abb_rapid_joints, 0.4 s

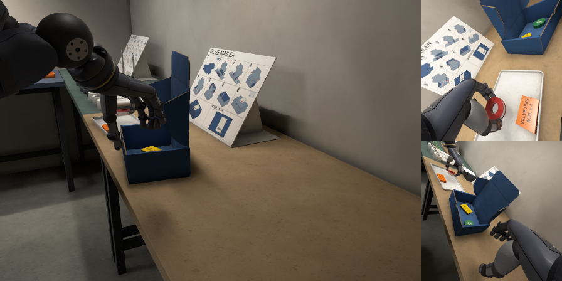R joints -12 42 5 126 62 -64 -22, 416 -250 967, 13 12 -98, 73 66 17, 67, tips 15 6 125, 21 88 125, 4 88 125, -13 88 121, -28 90 109. L joints 6 61 -30 105 60 -42 -6, 462 319 868, 0 0 -100, -85 53 0, 45, tips 15 -16 124, 24 -76 125, 7 -76 126, -10 -41 58, -21 -40 52. Torso joints 801. Base. Camera 343 -860 1170, 33 88 -34, 94 -35 1
T_ROB_R: MoveAbsJ [-11.8,42.4,4.8,126.2,61.7,-63.7,-21.6], vmax, fine, tool0;
T_ROB_R: g_MoveTo 67.4;
T_ROB_R: Set_thumb [15.0,5.7,124.5];
T_ROB_R: Set_index [21.2,87.8,125.0];
T_ROB_R: Set_middle [3.9,88.4,125.5];
T_ROB_R: Set_ring [-12.9,88.2,121.5];
T_ROB_R: Set_little [-27.8,90.4,108.8];
T_ROB_L: MoveAbsJ [6.4,61.3,-29.6,104.7,59.8,-41.8,-6.4], vmax, fine, tool0;
T_ROB_L: g_MoveTo 45.0;
T_ROB_L: Set_thumb [14.9,-15.8,124.4];
T_ROB_L: Set_index [23.6,-75.9,125.5];
T_ROB_L: Set_middle [6.7,-75.7,125.6];
T_ROB_L: Set_ring [-10.0,-41.4,57.6];
T_ROB_L: Set_little [-21.5,-40.4,52.2];
Set_torso [800.8];
Set_base [0.0,0.0,0.0];

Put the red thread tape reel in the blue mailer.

T_ROB_R: g_MoveTo 67.7;
T_ROB_R: Set_index [21.2,87.9,124.9];
T_ROB_R: Set_middle [4.1,88.4,125.4];
T_ROB_R: Set_ring [-12.9,88.4,121.5];
T_ROB_L: MoveAbsJ [14.4,58.9,-33.0,113.4,62.1,-52.5,-9.5], vmax, fine, tool0;
T_ROB_L: g_MoveTo 30.3;
T_ROB_L: Set_thumb [15.3,-28.6,122.5];
T_ROB_L: Set_index [22.7,-69.6,124.6];
T_ROB_L: Set_middle [6.6,-69.4,124.2];
T_ROB_L: Set_ring [-10.0,-42.5,56.2];
T_ROB_L: Set_little [-21.4,-41.1,51.1];
